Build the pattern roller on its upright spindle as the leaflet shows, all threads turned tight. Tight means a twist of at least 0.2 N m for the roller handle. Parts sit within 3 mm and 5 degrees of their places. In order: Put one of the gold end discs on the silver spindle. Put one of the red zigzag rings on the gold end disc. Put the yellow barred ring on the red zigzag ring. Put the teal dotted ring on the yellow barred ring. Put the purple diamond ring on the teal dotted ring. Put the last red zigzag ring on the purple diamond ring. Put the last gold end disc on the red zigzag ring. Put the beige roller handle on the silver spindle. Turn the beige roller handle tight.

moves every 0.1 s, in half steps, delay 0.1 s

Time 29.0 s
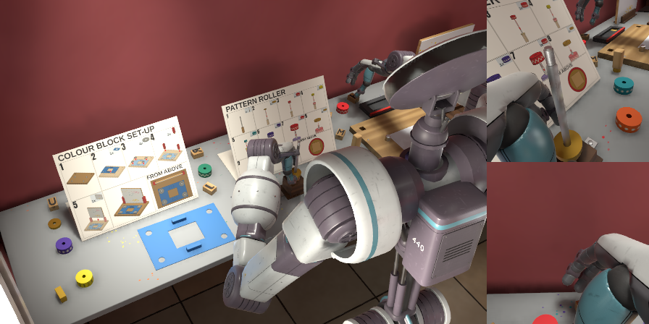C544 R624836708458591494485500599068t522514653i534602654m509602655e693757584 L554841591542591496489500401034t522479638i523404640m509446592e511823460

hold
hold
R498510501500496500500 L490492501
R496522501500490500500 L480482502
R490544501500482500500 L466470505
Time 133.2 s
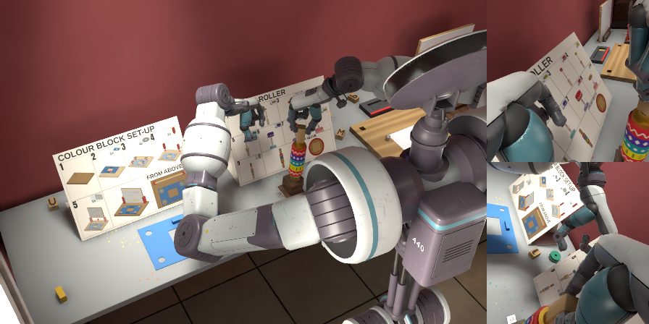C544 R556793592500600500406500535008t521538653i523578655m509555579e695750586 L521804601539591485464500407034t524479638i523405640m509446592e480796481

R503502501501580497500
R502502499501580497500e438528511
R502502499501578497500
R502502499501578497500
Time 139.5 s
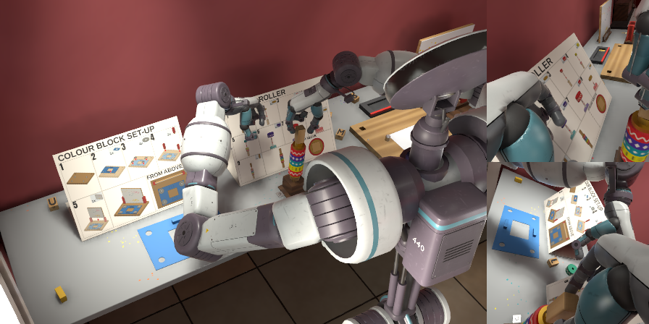C544 R556793592500600500400500499019t522530653i523586655m509554592e694746587 L521803601539591485464500407034t524479638i523405640m509446592e479795481

Rt500504500i500496500
Ri500496500
Rt499504500i500495500
Rt500504500i501495500
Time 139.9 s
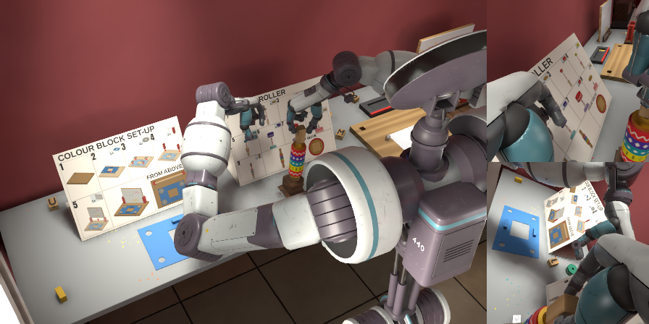C544 R556793592500600500400500499013t522534653i523582655m509554592e694746587 L521803601539591485464500407034t524479638i523405640m509446592e479795481

Rt500501500i500498500
Rt501511497i502488497m500500498
Rt502522493i503478492m500499496
Rt503528490i505472489
Rm500500496
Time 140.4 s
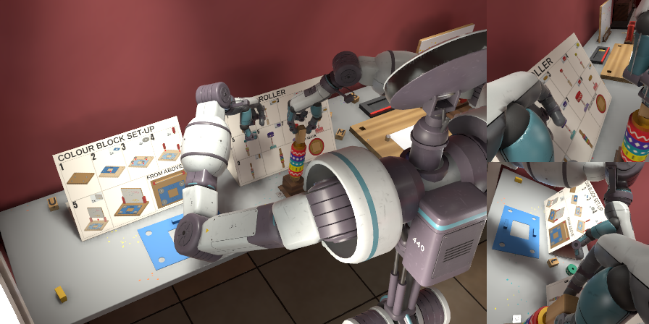C544 R556793592500600500400500499009t522537653i523579655m509554589e694746587 L521803601539591485464500407034t524479638i523405640m509446592e479795481

Rt503528491i505472490m500500496
Rm500500496
Rm500500496
hold
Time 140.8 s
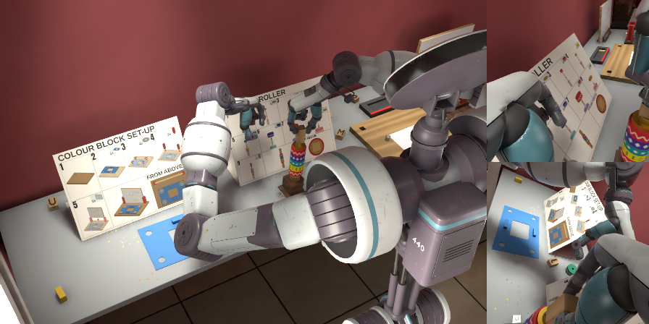C544 R556793592500600500400500499008t522538653i524579655m509554585e695746587 L521803601539591485464500407034t524479638i523405640m509446592e479795481

Rm500500496
hold
hold
R500500500500522500500m500502498
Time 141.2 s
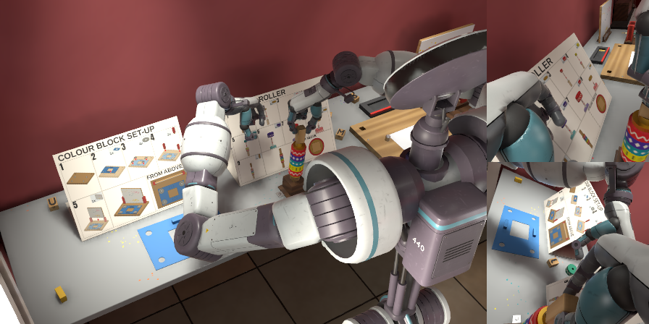C544 R556793592500600500400500499008t522538653i524579655m509554580e695746587 L521803601539591485464500407034t524479638i523405640m509446592e479795481

R500500500500552500500
R501500497500572500500
R501500497500578500500
R499502498500578500500
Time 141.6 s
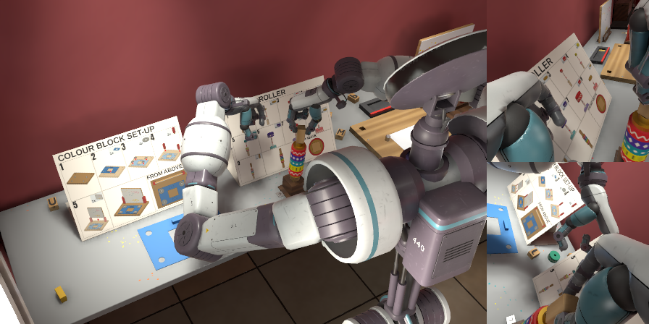C544 R556793591500600500406500535009t522538653i524579655m509556579e695748586 L521803601539591485464500407034t524479638i523405640m509446592e479795481

R500502500502578499500
R500502500502580499500e445526511
R499502498502580499500
R499502498501580497500
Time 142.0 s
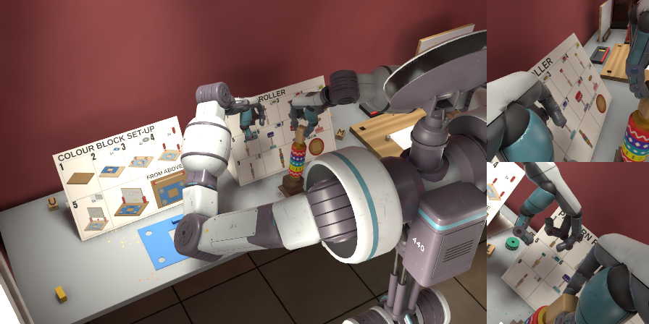C544 R556792592499600500440499580009t522538653i524579655m509556579e688754587 L521803601539591485464500407034t524479638i523405640m509446592e479795481

R499502498501578497500
R499502498501556497500
R499500498501526497500e464506505
hold
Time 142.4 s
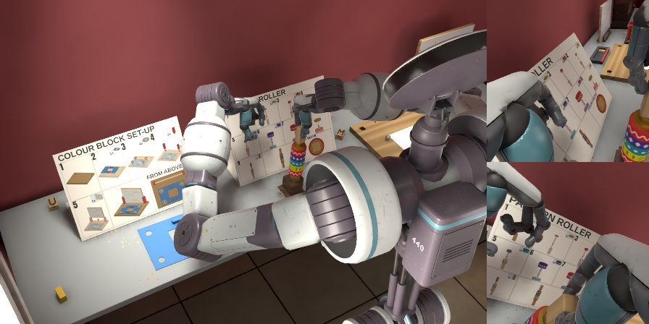C544 R556792591499600500480499598009t522538653i524579655m509556579e674760588 L521803601539591485464500407034t524479638i523405640m509446592e479795481

hold
hold
Rt504527490i504472489
Rt503518495i502481494
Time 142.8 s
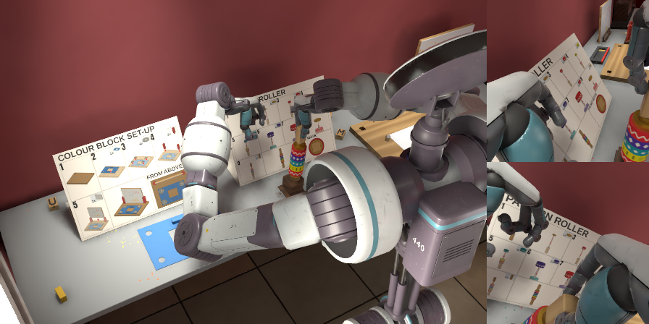C544 R556792591499600501481499598009t522538653i524579655m509556579e672760589 L521803601539591485464500407034t524479638i523405640m509446592e479795481

Rt500504499i500495499
Rt500499500i500501500
hold
hold
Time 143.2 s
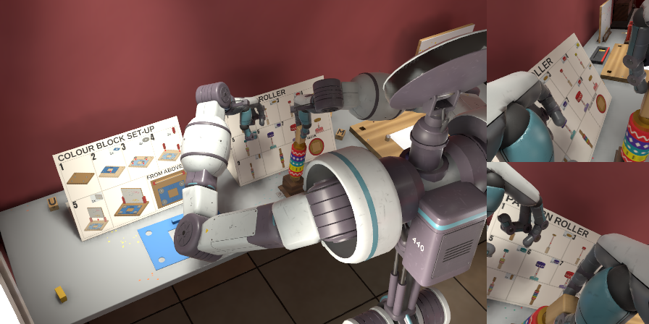C544 R556792591500600501481499598012t522536653i524580655m509556579e672760589 L521803601539591485464500407034t524479638i523405640m509446592e479795481

Rt500499500i500501500
Rt500497500i500503500
Rt500492500i499507500m500499505
Rt500491500i498509499m500500507
Rt500494500i498505499m500500507
Rt500498500m499500507
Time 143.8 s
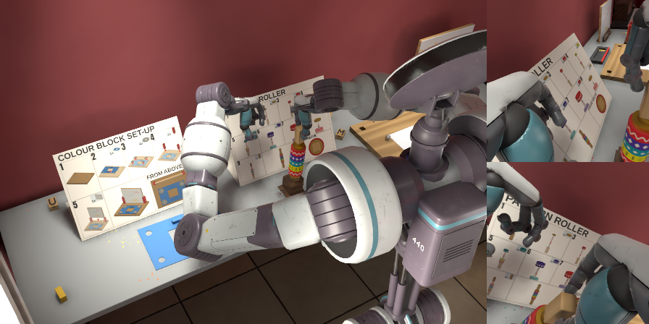C544 R556792591500600501481499598022t521529653i523588655m509555583e672760589 L521803601539591485464500407034t524479638i523405640m509446592e479795481

Rm499499506
Rm500500503
Rm500500503
hold
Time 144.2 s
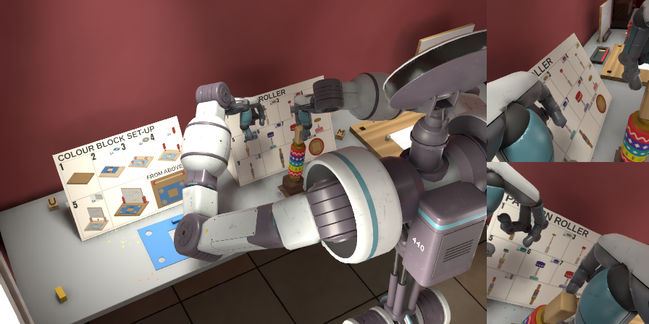C544 R556792591500600501481499598025t521527653i522590654m509555591e672760589 L521803601539591485464500407034t524479638i523405640m509446592e479795481

hold
R500502500500466500500m500500501
R498502501500430500500
R503498503500410500500e594458491
R504498501498408501500
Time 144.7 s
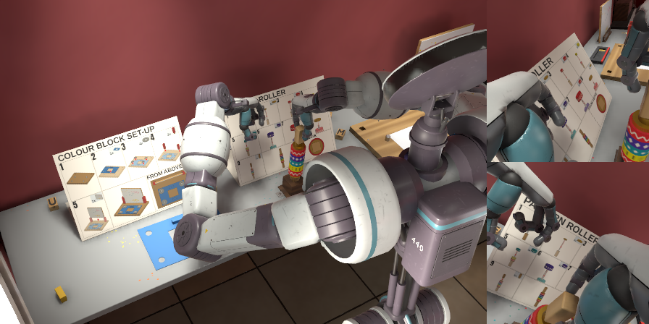C544 R556793591501600501459499591025t521527653i522590654m509554592e679758588 L521803601539591485464500407034t524479638i523405640m509446592e479795481

R503498501499408503500
R499498503499410503500
R499496503499414503500e541462495
R499496503497418503500e523452505
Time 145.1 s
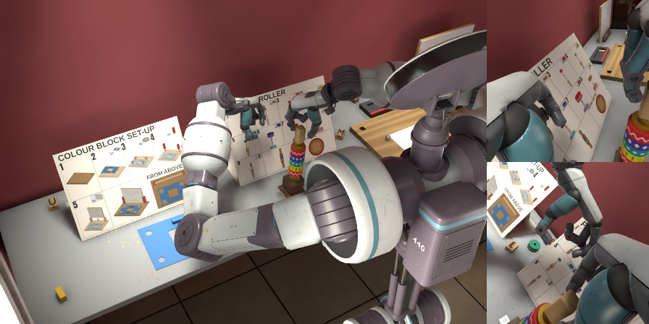C544 R556793591501600501416501555025t521527653i522590654m509554593e693750587 L521803601539591485464500407034t524479638i523405640m509446592e479796481

R499498503497422503500
R499500503497422503500
R499498503499434503500
R497496503499464503500e487492506
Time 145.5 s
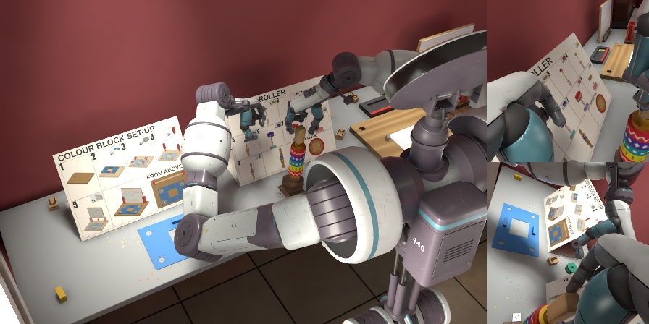C544 R556793591500600501400501493025t521527653i522590654m509554593e694743588 L521803601539591485464500407034t524479638i523405640m509446592e479796481

hold
hold
hold
hold
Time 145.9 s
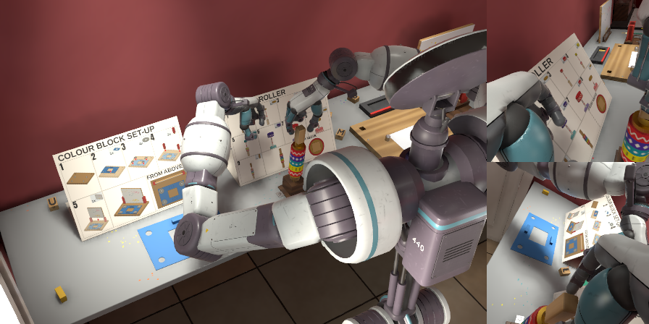C544 R556793592499600501403499477025t521527653i522590654m509554593e692742589 L521803601539591485464500407034t524479638i523405640m509446592e479795481

Rt500501500
R500500500t500505500i500497500
hold
Rt500504500i500497500
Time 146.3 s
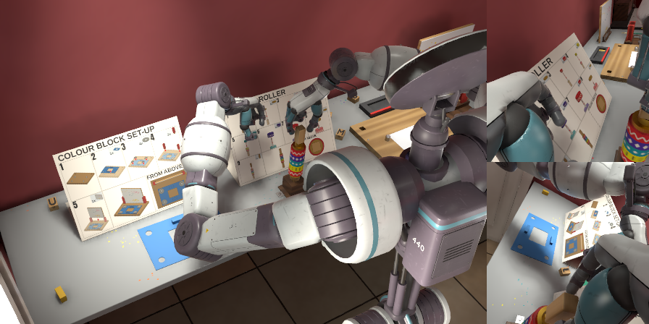C544 R556793592499600501403499478022t521529653i522589654m509554593e692742589 L521803601539591485464500407034t524479638i523405640m509446592e479795481

Rt500504500i500497500
Rt500504500i500497500
Rt500504500i501497500
Rt500504500i501497500
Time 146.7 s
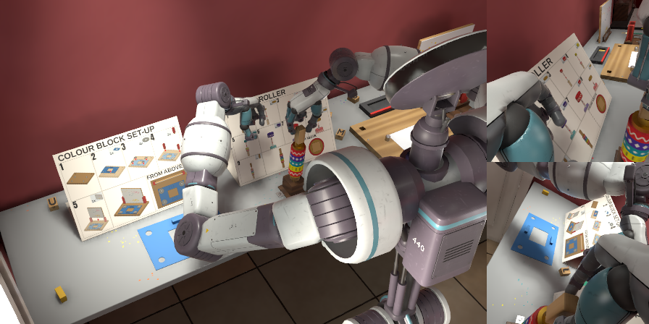C544 R556793592499600501403499478015t522534653i523585654m509554593e693742589 L521803601539591485464500407034t524479638i523405640m509446592e479795481

Rt500503500i500497500
Rt500504500i500497500
Rt500499500i499500500
Rt501508497i501492498m500500499
Rt502519494i503482495m500500496
Rt503528490i505473491
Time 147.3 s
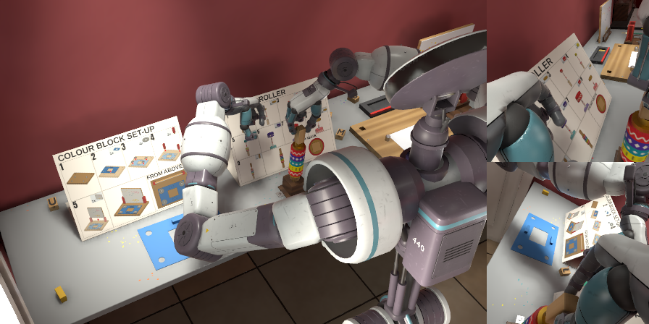C544 R556793592499600501403499478011t522538653i523582654m509554592e693742589 L521803601539591485464500407034t524479638i523405640m509446592e479795481

Rm500500496
Rm500500496
Rm500500496
Rm500500496
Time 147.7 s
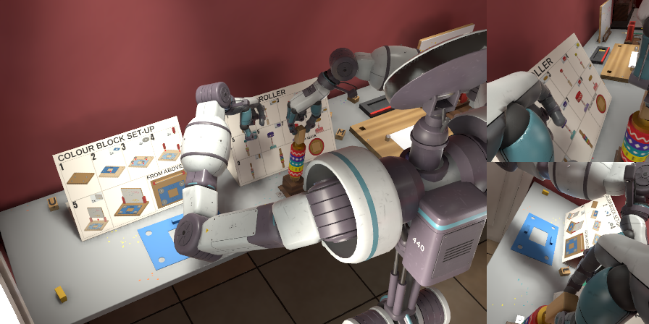C544 R556793592499600501403499478008t522540652i525581654m509555587e693742589 L521803601539591485464500407034t524479638i523405640m509446592e479795481

Rm500500496
hold
Rm500500496
hold
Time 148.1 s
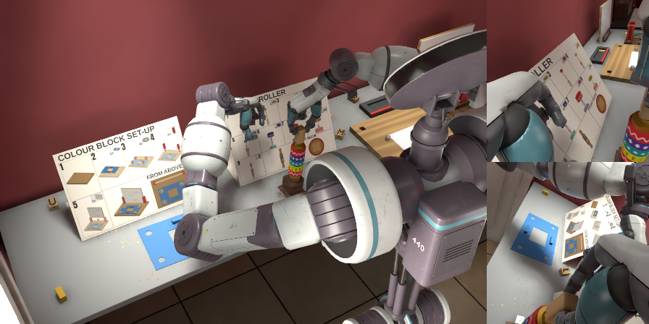C544 R556793592499600501403499478008t522540652i525581654m509555582e693742589 L521803601539591485464500407034t524479638i523405640m509446592e479795481

R500498500499502498500
R500500500499528498500m500501499
R502500499500558500500
R503500497500574500500
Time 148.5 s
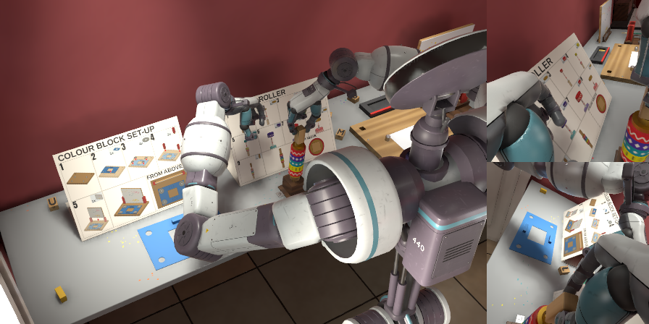C544 R556793592500600500402500480008t522540652i525581654m509555579e693742589 L521803601539591485464500407034t524479638i523405640m509446592e479795481

R503500497500578500500
R500500500500578500500
R500500500500580500500
R500500500502580499500t506526491
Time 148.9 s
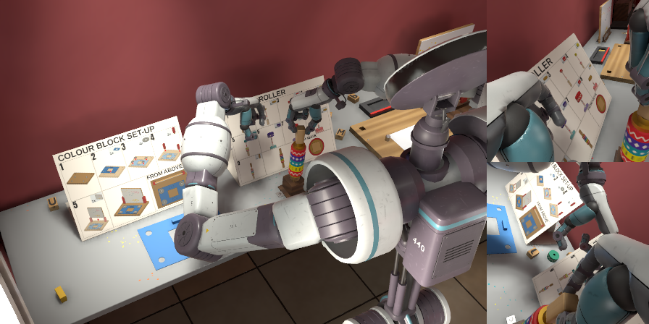C544 R556793591500600500405500530008t520540652i525581654m509556579e695744588 L521803601539591485464500407034t524479638i523405640m509446592e479795481

R500500500502580499500
R500500500502580499500e435528512
R500502500501580497500
R500502500501580497500t508526491
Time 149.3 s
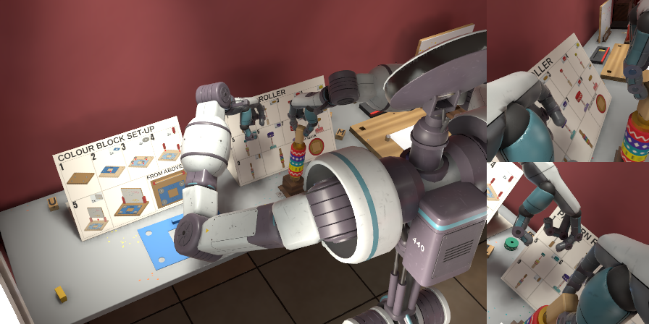C544 R556793591499600500441499581008t519540652i526581654m509556579e686751589 L521803601539591485464500407034t524479638i523405640m509446592e479795481

R500500500501576497500e411528511
R502500499501552497500t511527491
R503500501501524496500
hold
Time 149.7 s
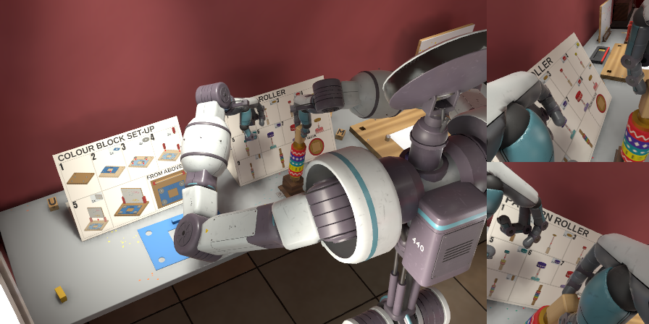C544 R556792591498600500484499599008t517540652i526580654m509556579e672756590 L521803601539591485464500407034t524479638i523405640m509446592e479795481

hold
R502500499500500500500t514528490i501475491
hold
hold
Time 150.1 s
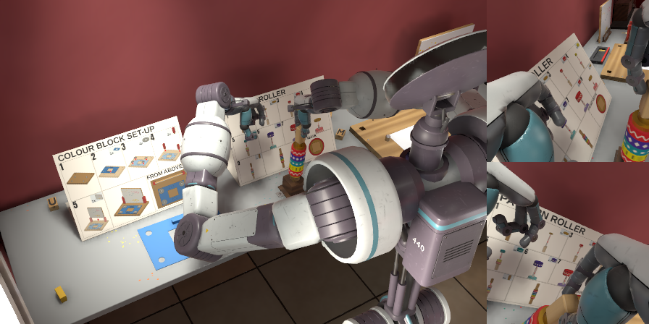C544 R556792591499600501486499599008t517539652i526580654m509556579e671756590 L521803601539591485464500407034t524479638i523405640m509446592e479795481

hold
Rt515528490i502476492
Rt510519495i501484495
Rt502504499i501496499
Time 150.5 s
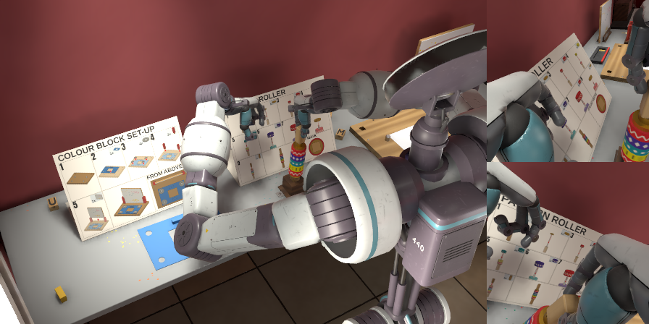C544 R556792591499600500486499599009t517539652i524580654m509556579e671756590 L521803601539591485464500407034t524479638i523405640m509446592e479795481

Rt499500500i501500500
Rt500499500i501501500
Ri500501500
Rt501500500
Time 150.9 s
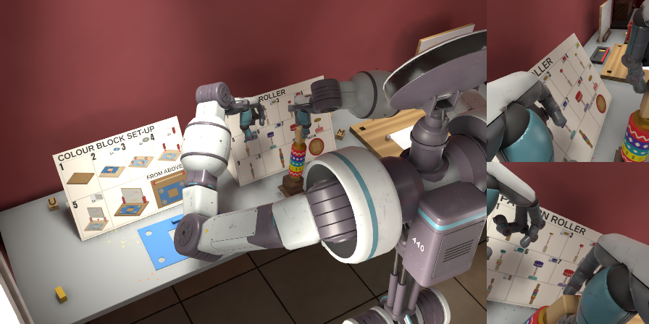C544 R556792591499600500486499599012t517537653i525582654m509556579e671756590 L521803601539591485464500407034t524479638i523405640m509446592e479795481

Rt500497500i499503500
Rt502490500i498509500m500499505
Rt504489500i497511500m500500507
Rt504493500i498506500m500500507
Rt502498500i499500500m500500507
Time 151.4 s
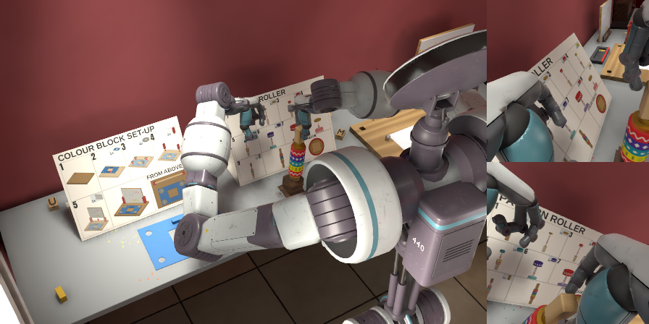C544 R556792591499600500487499599021t518530653i523589655m509555582e671756590 L521803601539591485464500407034t524479638i523405640m509446592e479795481

Ri500497500m500499506
R500496500t501496500i500502500m500499505
R500482500t501494500i500505500m500500503
R500466500
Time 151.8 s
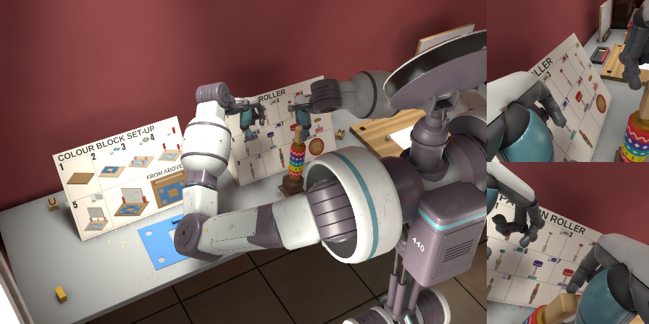C544 R556792591499600500487500599027t521526653i522591655m509554591e671756590 L521803601539591485464500407034t524479638i523405640m509446592e479795481

R501448497e495474510
R504442486e495448518
R511446467e499426523
R515460455500500500500e501422523
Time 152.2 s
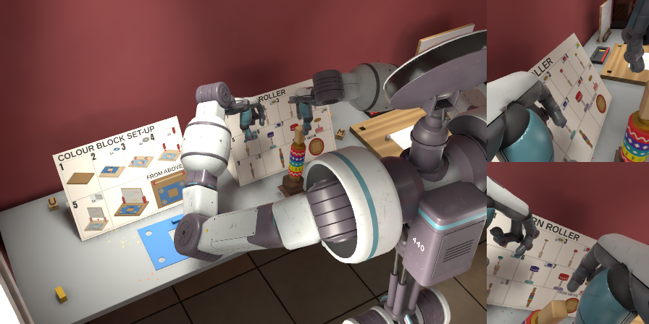C544 R556783590499600501487499599034t522521653i522596655m509554592e670750593 L521803601539591485464500407034t524479638i523405640m509446592e479795481

R514476460e500442515
R512486471e501466508
Re499484503
hold
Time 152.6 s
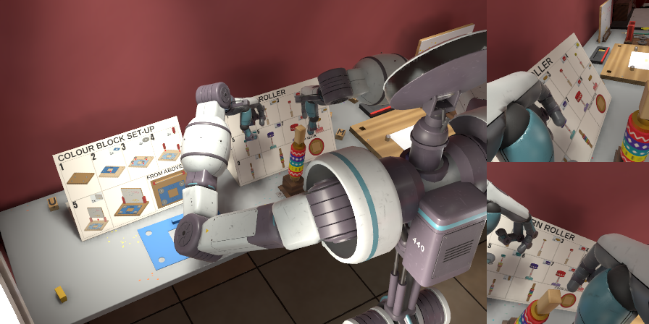C544 R559777582498600501487499599035t522520653i522596655m509554593e670738596 L521803601539591485464500407034t524479638i523405640m509446592e479795481

hold
hold
hold
hold
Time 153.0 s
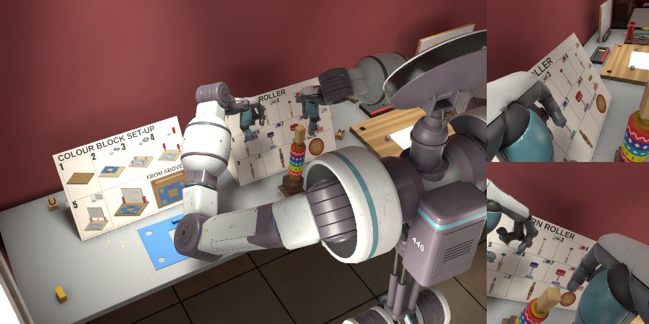C544 R559777582499600501487499599035t522520653i522596655m509554593e670738596 L521803601539591485464500407034t524479638i523405640m509446592e479795481

R499498498
hold
hold
hold
hold
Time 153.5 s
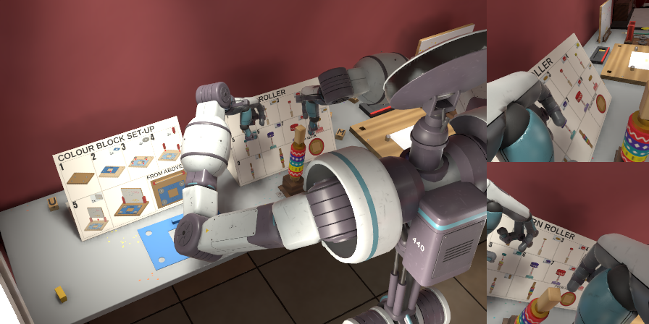C544 R559777582499600501487499599035t522520653i522596655m509554593e670737596 L521803601539591485464500407034t524479638i523405640m509446592e479795481

hold
hold
hold
hold
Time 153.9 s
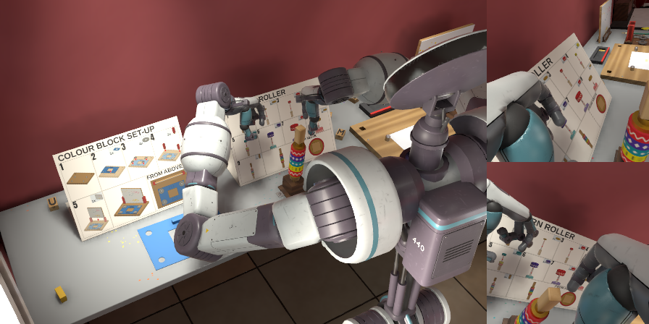C544 R559776582499600501487499599035t522520653i522596655m509554593e670737596 L521803601539591485464500407034t524479638i523405640m509446592e479795481

hold
hold
hold
hold
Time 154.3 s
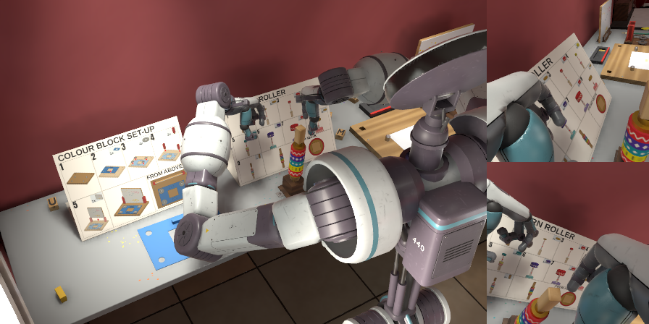C544 R559777582499600501487499599035t522520653i522596655m509554593e670737596 L521803601539591485464500407034t524479638i523405640m509446592e479795481

done
